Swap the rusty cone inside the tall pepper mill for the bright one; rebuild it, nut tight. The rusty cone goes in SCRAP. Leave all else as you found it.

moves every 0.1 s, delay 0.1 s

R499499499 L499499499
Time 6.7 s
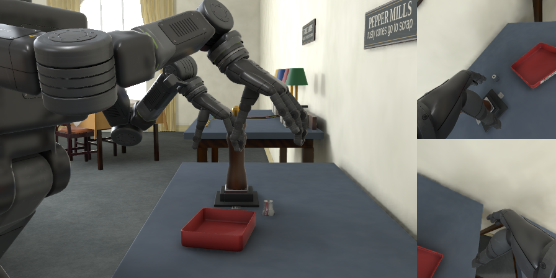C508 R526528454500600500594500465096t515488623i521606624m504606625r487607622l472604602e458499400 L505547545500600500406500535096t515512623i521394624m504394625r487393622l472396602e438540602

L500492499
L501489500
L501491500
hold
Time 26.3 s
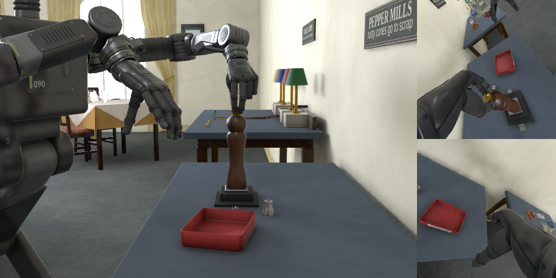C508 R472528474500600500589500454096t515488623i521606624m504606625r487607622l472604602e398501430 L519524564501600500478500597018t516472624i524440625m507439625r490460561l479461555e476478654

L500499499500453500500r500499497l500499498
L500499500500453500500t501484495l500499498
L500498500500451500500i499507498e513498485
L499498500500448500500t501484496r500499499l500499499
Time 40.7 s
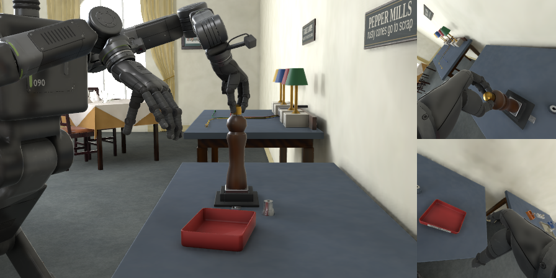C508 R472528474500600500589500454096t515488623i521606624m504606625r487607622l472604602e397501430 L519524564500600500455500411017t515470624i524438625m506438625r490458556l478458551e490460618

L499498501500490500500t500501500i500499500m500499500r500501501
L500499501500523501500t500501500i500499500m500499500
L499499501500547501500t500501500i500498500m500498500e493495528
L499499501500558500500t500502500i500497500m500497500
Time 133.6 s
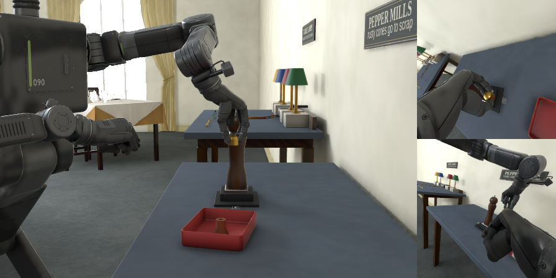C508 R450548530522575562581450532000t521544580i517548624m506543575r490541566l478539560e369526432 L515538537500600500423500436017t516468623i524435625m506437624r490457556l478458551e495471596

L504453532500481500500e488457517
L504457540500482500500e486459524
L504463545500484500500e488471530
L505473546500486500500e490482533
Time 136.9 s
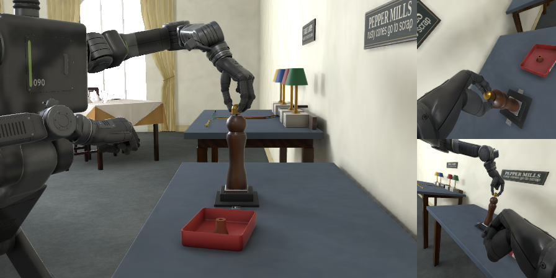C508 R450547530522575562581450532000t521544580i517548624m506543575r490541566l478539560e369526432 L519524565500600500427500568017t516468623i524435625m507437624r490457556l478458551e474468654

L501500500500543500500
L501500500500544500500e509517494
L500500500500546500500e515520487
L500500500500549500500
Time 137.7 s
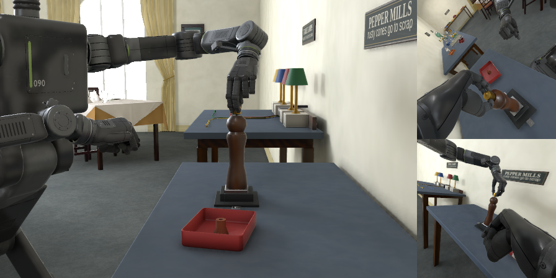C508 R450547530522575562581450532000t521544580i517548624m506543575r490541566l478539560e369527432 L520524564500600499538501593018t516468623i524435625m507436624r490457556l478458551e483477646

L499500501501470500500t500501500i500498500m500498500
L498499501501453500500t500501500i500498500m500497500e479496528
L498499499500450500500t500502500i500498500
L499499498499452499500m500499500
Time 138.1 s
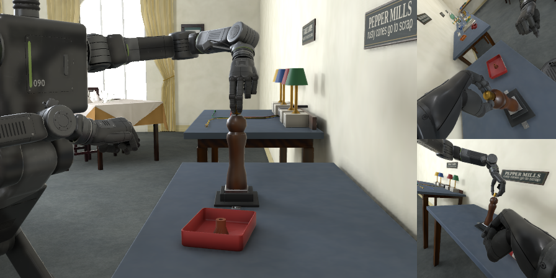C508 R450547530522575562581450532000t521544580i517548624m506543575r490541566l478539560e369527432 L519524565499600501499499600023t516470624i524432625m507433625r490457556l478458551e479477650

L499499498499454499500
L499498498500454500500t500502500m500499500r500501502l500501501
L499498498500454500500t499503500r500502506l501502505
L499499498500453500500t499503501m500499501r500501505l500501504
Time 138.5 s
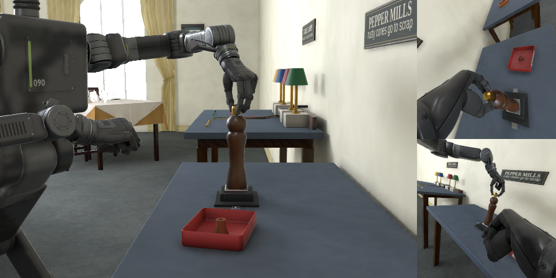C508 R450547530522575562581450532000t521544580i517548624m506543575r490541566l478539560e369526432 L519524564500600500441499581026t516472623i524432625m507433625r490458557l478459551e474476656

L500499499500452500500l500501503
L501498499500449500500m500499500r500502504l501502503
L501499499500444500500l501502503e523482464
L500499499500440499500r500501503
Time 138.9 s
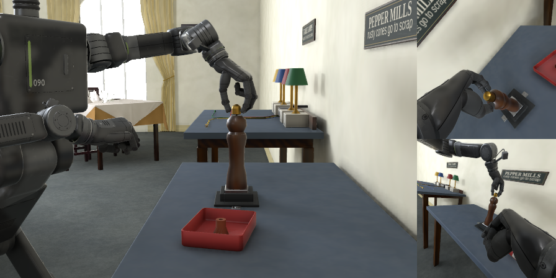C508 R450547530522575562581450532000t521544580i517548624m506543575r490541566l478539560e369526432 L519524564499600500404499527029t515475624i524431625m507432625r490460563l479461557e478473651

L500499499501438499500r500500502l500500501
L499499500501438500500l500499501e524489444
L499500500501438501500e517479443
L499500500501438501500t500494500i500504500m500504500l500499501e509468443
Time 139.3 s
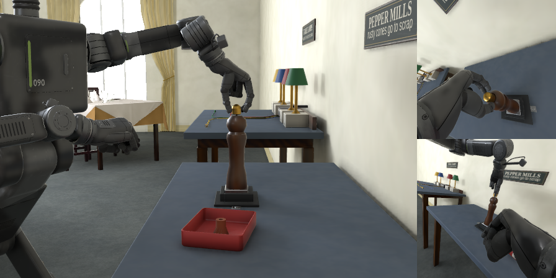C508 R450547530522575562581450532000t521544580i517548624m506543575r490541566l478539560e369526432 L519524564500600499415500448029t515475624i524431625m507431625r490460566l479461559e488467632

L499499500501438501500e502464446
L499498500500448500500t500495500i500504500m500504500
L499497500500471500500t501501499i500504500m500504500
L500499501500501500500i500499500m500504500e499497499
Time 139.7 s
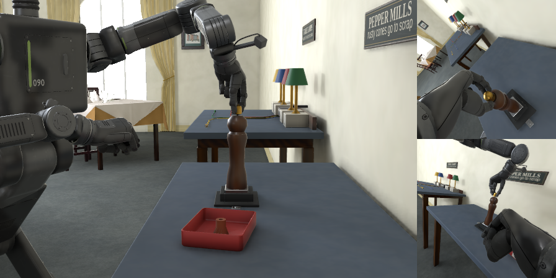C508 R449548529522575562581450532000t521544580i517548624m506543575r490541566l478539560e369526432 L519524564500600500473500404021t514471625i524435625m507436625r490460566l478461559e490456612

L500499501500532500500t501501500m500502500e495494517
L499499501500551500500t501492499i499502499r500499500
L499499500500560500500t501488498i499505499m499502499r500500497l501500497
L500499500500562500500t501487497i499506499m499504498
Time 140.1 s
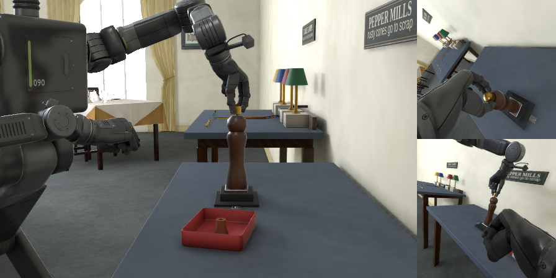C508 R450547530522575562581450532000t521544580i517548624m506543575r490541566l478539560e369526432 L519524564500600500435500424020t515471624i523436625m507438625r490460566l478461559e489455617

L500499500500562500500t500487497i499506499m500505498r500500497
L500499500500561500500t500486496i499507498m500506497r500500497l501500498e479516558
L499499500500561500500t501485495i499507498m500507497r500500497l501500498
L499499500499559500500t501484495i499507498r500500497l500500498
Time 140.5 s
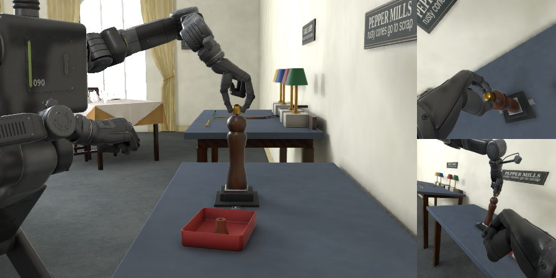C508 R450547530522575562581450532000t521544580i517548624m506543575r490541566l478539560e369526432 L519524564500600500400500498018t515470624i523437625m506438625r490460561l479461556e483460638

L500499500499554500500r500500497l500500498
L500499499499550500500l500500498e484516526
L500499499499546500500
L500499499499544500500r500499498l500499498
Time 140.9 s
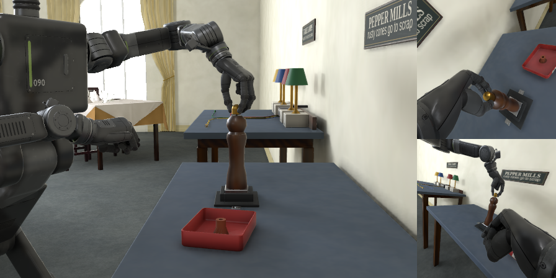C508 R450547530522575562581450532000t521544580i517548624m506543575r490541566l478539560e369526432 L519524564500600500424499565017t515469624i523437625m506438625r491461558l479460553e475468653

L500499499500543500500
L500499499500543499500e507517496
L499499499500544499500t500485495r499498499l500499499e512521491
Re501500500 L499499499500547500500e517523484
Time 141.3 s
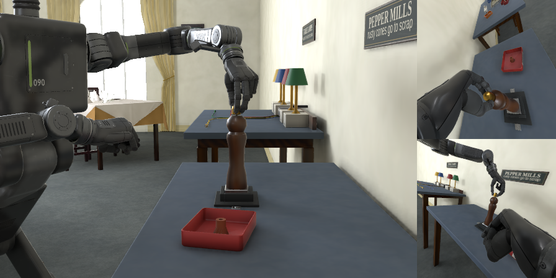C508 R450548530522575562581450532000t521544580i517548624m506543575r490541566l478539560e369526432 L519524564500600500472500596017t515470624i523437625m506438625r491460557l479459551e475472655

L499499499500554500500
L499499499500552500500t500492498i500504499m500504499
L499499499499533500500t500498500i500501500m500501500
L498499499500506500500t500501500i500499500m500499500r500501500
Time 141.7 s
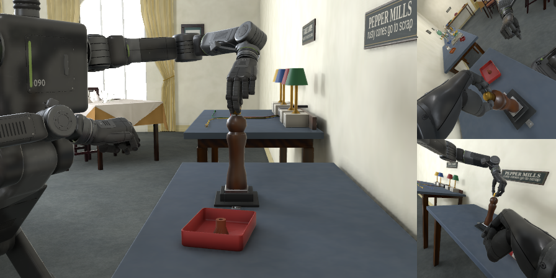C508 R450547530522575562581450532000t521544580i517548624m506543575r490541566l478539560e369526432 L519524564500600500537500593018t515470624i524437625m506438625r490458556l478459551e483479646

L498499500501475500500t500501500i500498500m500498500
L499499500501455499500t500501500i500497500m500497500
L499498500500448499500t500502500i500497500m500497500
L499498500499451499500i500497500m500497500
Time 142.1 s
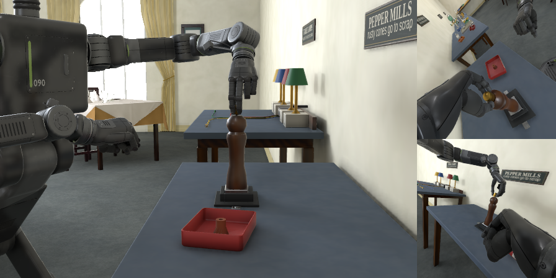C508 R450547530522575562581450532000t521544580i517548624m506543575r490541566l478539560e369526432 L519524564500600501502499600023t515472624i524434625m506435625r490459556l478459551e480479649

L499498499499453500500t500502500r500500502l500501502e486495515
L499499499499454500500m500498500r500501504l500501503
L500499498499454500500i500499500r500501507l501503504
L500499499500452500500t500501500l501501505
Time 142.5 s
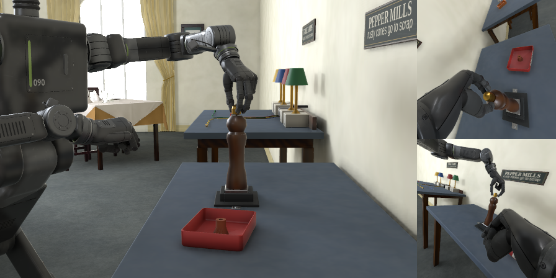C508 R450547530522575562581450532000t521544580i517548624m506543575r490541566l478539560e369526432 L519524564500600500443500582027t515474624i524432625m506432625r490460559l478460553e475478656

L500498499500450500500
L500498499500447500500r500500502l500500502
L501499499500443500500r500500502l500500502
L500500499500440500500r500500502
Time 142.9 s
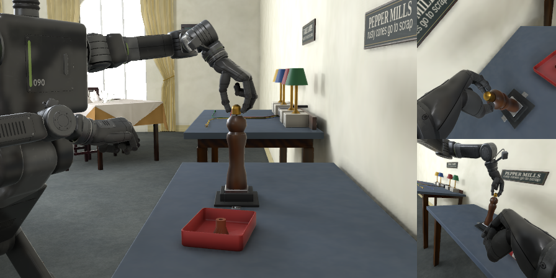C508 R450547530522575562581450532000t521544580i517548624m506543575r490541566l478539560e369526432 L519524564499600499404500527029t515475624i524431625m506432625r490460564l479461557e479476651

L500500499501438500500l500500502e528487446
L500499499501438500500e524484445
L499499500502439501500e517474444
L499499500501439501500t500495500i500505500m500504500e509464445
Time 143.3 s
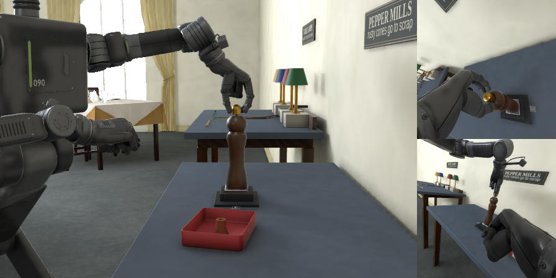C508 R450547530522575562581450532000t521544580i517548624m506543575r490541566l478539560e369526432 L519524564500600499415500447029t515475624i524431625m506432625r490460566l478461560e489471632

L499499501501438501500e502459447
L499497501501448500500t500495500i500505500m500504500e498466457
L499497500501470500500t501500500i500505500m500504500
L499498500500490500500i500505500m500504500
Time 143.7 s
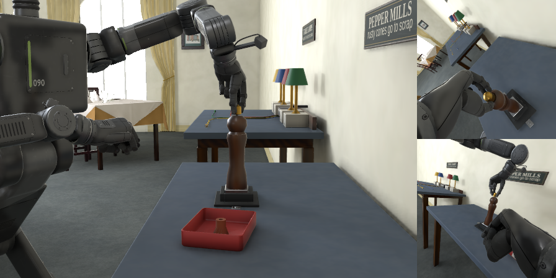C508 R450547530522575562581450532000t521544580i517548624m506543575r490541566l478539560e369526432 L519524564500600500473500404021t513472625i524436625m506436625r490460566l478461560e490457613

L499499501500498500500t501498500i500501500m501500500
Lt502490498i499502499m500502499r500499499l501500499
Lt502483496i499505498m500504498r500500497l501500497
L500499500500503500500t502480494i498508497m499507497
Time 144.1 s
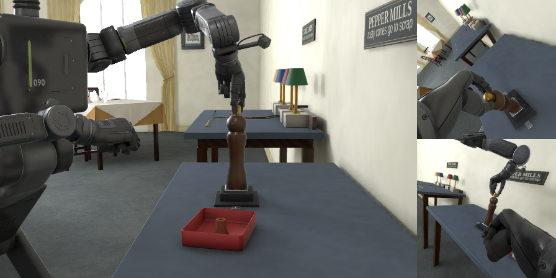C508 R450547530522575562581450532000t521544580i517548624m506543575r490541566l478539560e369526432 L519524564500600500477500403019t514471625i524438626m506437625r490460565l479461559e490456611

L500499501500521500500t502483494r500500497l501500497
L500499502500543500500t502485495r500500497l501499497e493494527
L499499502500557500500t502488497i499507498m500506498r500500497
L499499501500561500500t502486496r500500497l500500498
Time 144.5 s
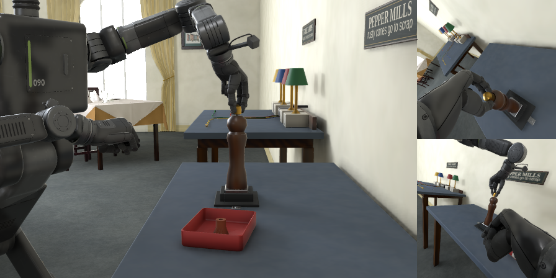C508 R450548530522575562581450532000t521544580i517548624m506543575r490541566l478539560e369526432 L519524564500600500443500418017t514470624i523438625m506438625r490460561l479460555e489455615

L499499500500561500500t501484496i499508498m500506498r500499497l500500498e485507553
L500499500500562500500t501482495i499509498l500500498
L500499500499562500500t501481494i499509497m500507497r500499498l500499498e477518558
L500499500499562500500
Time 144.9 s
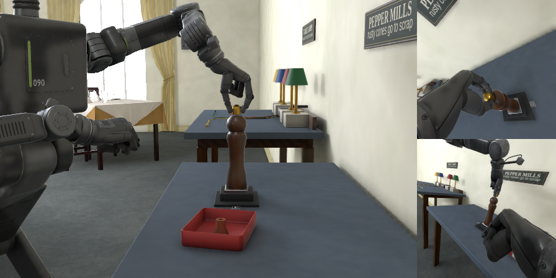C508 R450547530522575562581450532000t521544580i517548624m506543575r490541566l478539560e369526432 L519524564500600500401500486017t515470624i524438626m506438625r490459558l479460552e484458634

L500499500499557500500r499499499l500499499
L500499500499552499500
L499499499499548500500e487513520
L500499499500545500500t500483494r500498499l500499499
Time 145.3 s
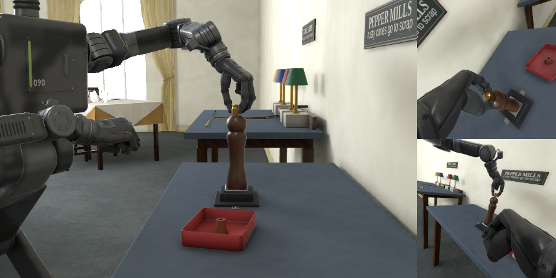C508 R450547530522575562581450532000t521544580i517548624m506543575r490541566l478539560e369526432 L519524564500600500419500558017t515469624i524438625m506438625r490458557l478459551e476466652

L500499499499542500500e498513506
L500499499499542500500e504518500
L500499500499544500500e509521495
L499499499500546500500e515520487
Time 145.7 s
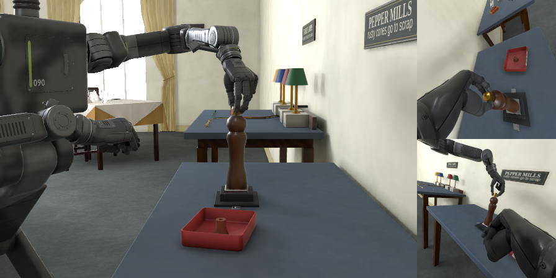C508 R450548530522575562581450532000t521544580i517548624m506543575r490541566l478539560e369526432 L519524564500600500464500593017t514469624i524438625m506438625r490457556l478458550e474471655

L499499499500550500500
L499499499500554500500t501484495
L499499499500544500500t501492498i499504499m500504499
Lt501500500i500499500m500501500
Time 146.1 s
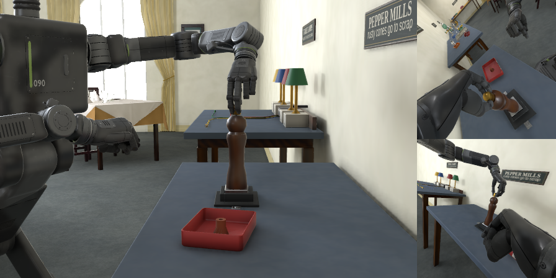C508 R450547530522575562581450532000t521544580i517548624m506543575r490541566l478539560e369527432 L519524564499600500530500595017t514470624i524438625m506438625r490457556l478458550e481477648

L499499500500493499500t500501500m500499500
L499499500500465499500t499501500i500498500m500498500
L499499501500450499500t499501500i500498500m500497500
L499499500500448500500t500503500i500497500m500496500
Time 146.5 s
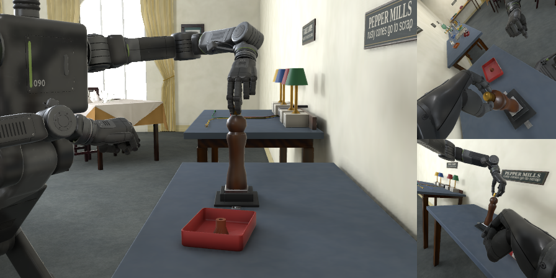C508 R450547530522575562581450532000t521544580i517548624m506543575r490541566l478539560e369527432 L519524564500600501513499599021t513472624i524436625m506436625r490457556l478458550e481478648

L499499499499451500500t501503500i500495500m500495500r500500503l500501501e484495518
L500499499499453500500i499495500r500502506l501502505
L500498499499454500500t501501500i499498500r500501504l500502504
L500499499500454500500r500502505l501501506
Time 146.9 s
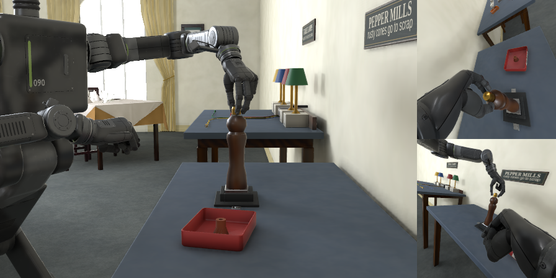C508 R450547530522575562581450532000t521544580i517548624m506543575r490541566l478539560e369526432 L519524564500600500450500587029t514475624i524431625m506431625r490458560l478460554e475476656

L500498499500453500500m500501500r500501504
L500499499500451500500r500502503l501500504
L500499499500447500500r500500502l500500502
L500499499500442500500r500500502e526486459
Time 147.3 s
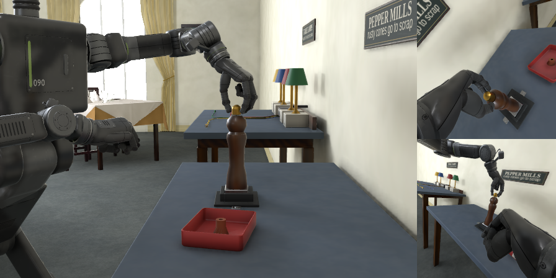C508 R450547530522575562581450532000t521544580i517548624m506543575r490541566l478539560e369526432 L519524564499600500408500540029t515475624i523431625m506431625r490460565l479461559e477474653

L500499499500439500500
L500499499501438500500e526484446
L499500499501438500500e523487443
L499499499501438500500t500499500i500501500m500501500e515475443
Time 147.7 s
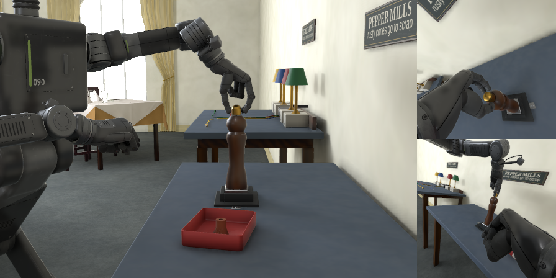C508 R450548530522575562581450532000t521544580i517548624m506543575r490541566l478539560e369526432 L519525564500600499408499461029t515475624i523431625m506432625r490460566l479461559e487469636

L499499500501438501500t500495500i500505500m500505500e507465444
L499498501501439501500e503471450
L499497500501454500500t500495500i500505500m500505500
L499498500500479500500t501501500i500505500m500505500
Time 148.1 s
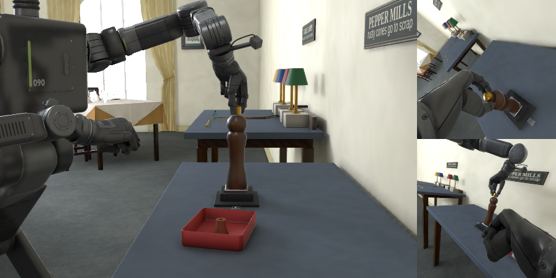C508 R450547530522575562581450532000t521544580i517548624m506543575r490541566l478539560e369526432 L519524564500600500466500406022t514472625i524436625m506436625r490460566l479461559e491459615

L500499501500511500500i500501500m500502500
L500499501499539500500t502493498i500502499m500502499r500500499
L499499500500556500500t502485497i499505498m500504498r500500497l500500498e491496537
L499499500500561500500t501485497i499506498m500504498l501500497
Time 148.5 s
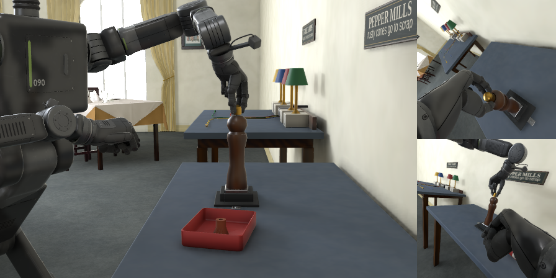C508 R450547530522575562581450532000t521544580i517548624m506543575r490541566l478539560e369526432 L519524564500600500446500416019t515472624i524437625m506438625r490460566l479461559e490458615

L499499500500562500500t501486496i499507498m500505497r500500497
L500499500500562500500t501485495i499508497m500507497r500500497l501499498e481512555
L500499500500561500500t502484495i499509497r500500497l501500498
L499499499500561500500r500500497l500500498
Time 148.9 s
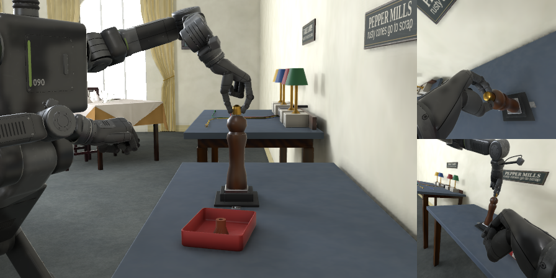C508 R450547530522575562581450532000t521544580i517548624m506543575r490541566l478539560e369526432 L519524564500600500401500483017t515470624i524438625m506439625r490460562l479460556e485460635

L499499499500558499500i498508498r500500497l500500498e476521545
L499499499499552499500l500500498
L499498499499548500500r500499497l500499498
L499499499500546500500
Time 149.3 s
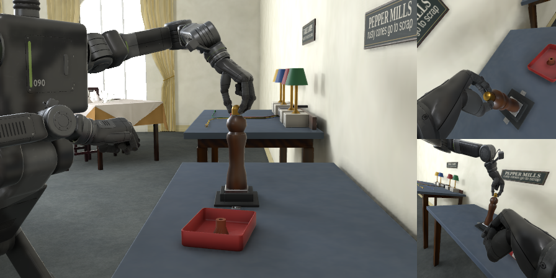C508 R450547530522575562581450532000t521544580i517548624m506543575r490541566l478539560e369527432 L519524564500600500417500555018t515470624i523437625m506438625r490460559l479460553e476468652

L500499499500544500500
L500499499500543499500t501484495r499499499l500499499
L499499499500544499500e508513494
L498499499500545500500e513518489
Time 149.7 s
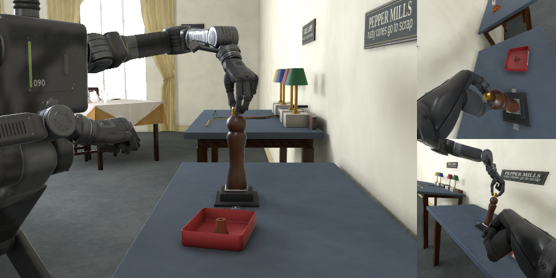C508 R450547530522575562581450532000t521544580i517548624m506543575r490541566l478539560e369526432 L519524564500600500462500592018t515470624i523437625m506439625r490459557l478459552e474472655

L498499499500549500500i499509497r500498499
L498499499500553500500
L498499499500547500500t501491498i499505499m500504499r500499500
L498499499500528500500t500499500i499500500m500501500r500501500
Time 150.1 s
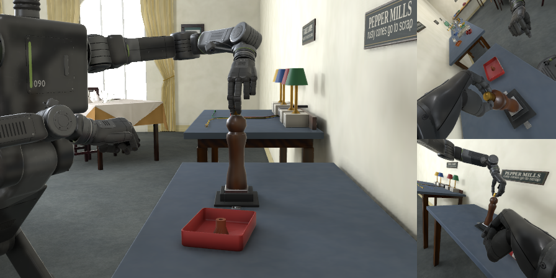C508 R450547530522575562581450532000t521544580i517548624m506543575r490541566l478539560e369527432 L519525564500600500527500596017t514470624i524438625m506438625r490457556l478458551e481477648

L499499500500500500500t500501500i500499500m500499500
L499499500500470500500t500501500i500498500m500498500r500501500
L499499501500452500500t500501500i500497500m500497500
L498498501500448499500t501502500i500497500m500497500
